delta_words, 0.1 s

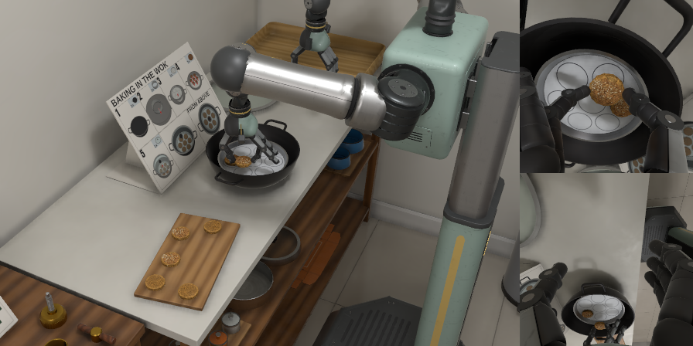R 174 946 1819, 0 100 0, 90 0 -44, 104, tips 0 -62 145, 23 60 146, 0 60 146, -23 60 146. L -35 1055 1512, 5 100 -1, -100 5 3, 41, tips 0 30 145, 23 -93 137, 0 -28 147, -23 -90 139. Base. Camera 1150, 1 59 81, 100 -1 0

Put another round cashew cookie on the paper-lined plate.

R right 0 tipaway 0 open 1t500499500i500499500m500499500r500499500 L left 1 down 18 away 1 tipaway 0 close 15t500495499i500500500m500506499r500496497 B500500500
